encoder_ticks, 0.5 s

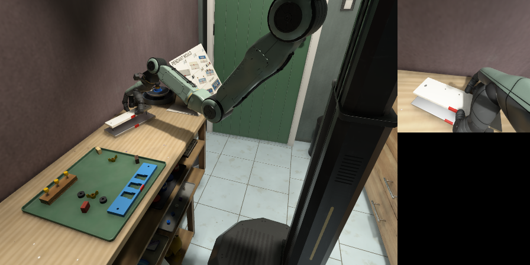R joints 18 30 83 18 -82 10, 740 -110 56, 0 38 -92, 95 -29 -12, 30, tips 21 22 133, 21 89 134, 8 54 76, -13 51 68. Torso joints 612. Base. Camera 65 713 585, 32 -78 -54, -93 -37 -2
2257,2391,2995,2251,1115,2159,30,21,22,133,21,89,134,8,54,76,-13,51,68,612,0,0,2048

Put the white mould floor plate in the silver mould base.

2256,2384,2988,2251,1133,2157,15,23,42,126,23,73,130,8,54,76,-13,51,68,612,0,0,2048
